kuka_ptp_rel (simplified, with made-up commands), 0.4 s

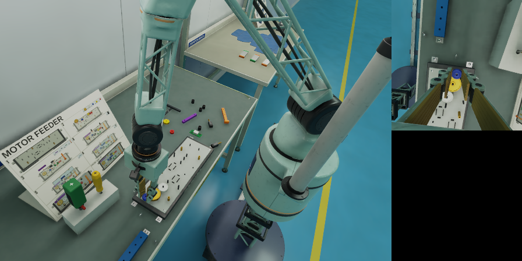R joints -45 43 131 4 5 -49, 437 411 886, 1 2 -100, 100 1 1, 25. Torso joints 219. Base. Camera 119 810 1705, 28 -68 -68, -86 -49 13

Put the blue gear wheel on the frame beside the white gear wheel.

PTP_REL {A1 5.96, A2 -1.28, A3 8.14, A4 -2.90, A5 -6.85, A6 -3.06}
GRIP(21.0)
